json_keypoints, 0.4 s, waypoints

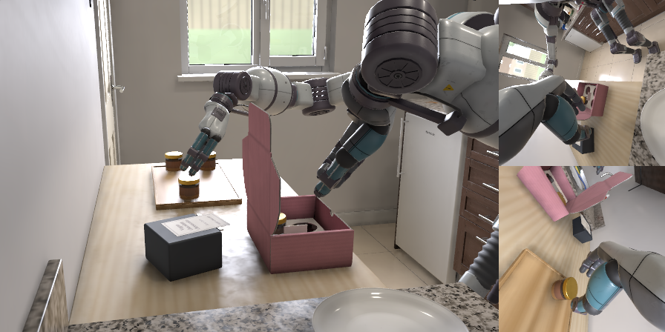R 843 -298 103, 52 -13 -85, 38 92 9, 63, tips 21 16 153, 30 100 155, 5 100 155. L 805 312 226, 38 -37 -85, 70 71 0, 36, tips 22 -30 153, 30 -86 154, 6 -87 154. Base. Camera 1194 947 445, -36 -89 -26, -93 38 0
{"right": {"points": [780.5, -282.3, 204.2, 827.0, -336.1, 98.9, 858.5, -259.2, 106.6], "thumb": [21.3, 16.3, 153.1], "index": [30.2, 100.0, 154.6], "middle": [5.5, 100.2, 154.5]}, "left": {"points": [760.4, 356.2, 327.9, 825.2, 331.6, 226.0, 785.7, 291.6, 226.0], "thumb": [21.8, -29.8, 153.1], "index": [29.6, -86.3, 154.4], "middle": [6.0, -86.7, 154.5]}, "base": [0.0, 0.0, 0.000]}

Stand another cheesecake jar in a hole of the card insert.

{"right": {"points": [781.7, -284.8, 159.7, 829.3, -338.9, 54.9, 860.2, -260.8, 62.6], "thumb": [21.4, 15.5, 153.1], "index": [30.1, 100.5, 154.6], "middle": [5.5, 100.6, 154.5]}, "left": {"points": [760.6, 356.2, 327.7, 825.5, 331.7, 225.8, 785.8, 291.6, 225.8], "thumb": [21.7, -30.1, 153.1], "index": [29.6, -86.9, 154.6]}, "base": [0.0, -0.1, 0.000]}
